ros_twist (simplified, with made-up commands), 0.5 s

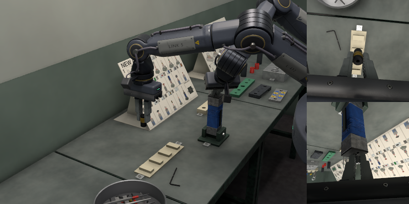R 455 82 208, 34 -62 -71, 88 47 0, 9. L 612 370 210, 0 0 -100, 98 -19 0, 18. Base. Camera 179 1306 721, 36 -84 -41, -92 -39 -2

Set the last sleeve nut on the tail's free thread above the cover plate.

right_twist: {linear: {x: -0.001, y: 0.000, z: -0.014}, angular: {x: 0.00, y: 0.00, z: 0.02}}
right_gripper: {position: 0.000}
left_twist: {linear: {x: 0.000, y: 0.000, z: 0.000}, angular: {x: 0.00, y: 0.00, z: 0.00}}
left_gripper: {position: 0.012}
cmd_vel: {linear: {x: 0.000, y: 0.000}, angular: {z: 0.000}}
